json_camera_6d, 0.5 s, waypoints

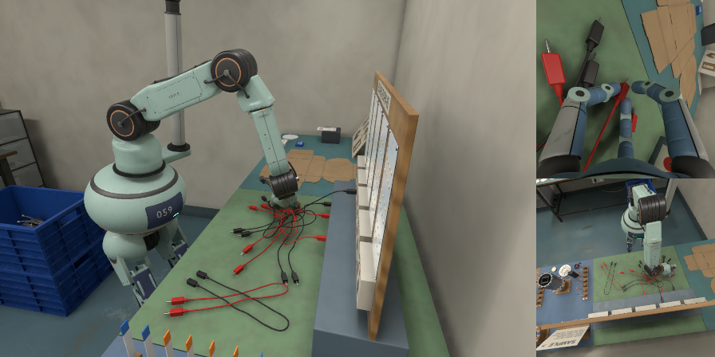R 64 79 1153, 7 26 96, 89 -45 5, 20, tips 0 -17 145, 16 9 147, -16 10 146. Base. Camera 556, -1 -92 -40
{"arm": {"position": [0.064, 0.079, 1.153], "rotation": [-0.451, -0.853, 0.264, 0.890, -0.454, 0.054], "gripper": 0.020, "thumb": [0.000, -0.017, 0.145], "index": [0.016, 0.009, 0.147], "middle": [-0.016, 0.010, 0.146]}, "base": [0.000, 0.000, 0.000]}

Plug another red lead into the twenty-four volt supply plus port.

{"arm": {"position": [0.065, 0.083, 1.159], "rotation": [-0.451, -0.853, 0.263, 0.890, -0.453, 0.053], "gripper": 0.010, "thumb": [0.000, -0.012, 0.146], "index": [0.009, 0.005, 0.145], "middle": [-0.010, 0.006, 0.145]}, "base": [0.000, 0.000, 0.000]}
